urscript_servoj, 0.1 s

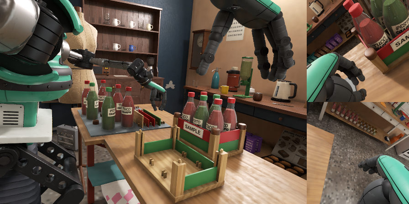R joints 70 117 -40 130 -88 74 -138, 354 -423 359, 0 1 -100, 94 -35 -1, 96, tips 15 -12 123, 21 106 124, 4 106 125, -13 107 122, -28 104 102. L joints 79 53 -83 117 40 -72 71, 521 145 146, 6 -1 -100, -100 -2 -6, 13, tips 15 -33 124, 24 -61 126, 6 -61 126, -10 -40 66, -22 -39 59. Torso joints 265. Base. Camera 78 -663 368, 45 87 -21, 89 -45 6
servoj([1.2157, 2.0484, -0.7029, 2.2688, -1.5290, 1.2833, -2.4028]) # right
rq_move(0) # right
set_thumb([0.015, -0.012, 0.123]) # right
set_index([0.021, 0.106, 0.124]) # right
set_middle([0.004, 0.106, 0.125]) # right
set_ring([-0.013, 0.107, 0.122]) # right
set_little([-0.028, 0.104, 0.102]) # right
servoj([1.3727, 0.9328, -1.4504, 2.0384, 0.6960, -1.2506, 1.2473]) # left
rq_move(220) # left
set_thumb([0.015, -0.033, 0.124]) # left
set_index([0.024, -0.061, 0.126]) # left
set_middle([0.006, -0.061, 0.126]) # left
set_ring([-0.010, -0.040, 0.066]) # left
set_little([-0.022, -0.039, 0.059]) # left
set_torso([0.265])
set_base([0.000, 0.000, 0.0000])

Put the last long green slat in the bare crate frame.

servoj([1.2162, 2.0470, -0.6978, 2.2669, -1.5273, 1.2879, -2.4036]) # right
servoj([1.3764, 1.0550, -1.4553, 1.9907, 0.7570, -1.1234, 1.1297]) # left
set_thumb([0.014, -0.032, 0.124]) # left
set_index([0.024, -0.061, 0.125]) # left
set_middle([0.006, -0.061, 0.125]) # left
set_little([-0.021, -0.039, 0.059]) # left
set_torso([0.264])
set_base([0.000, 0.000, 0.0001])
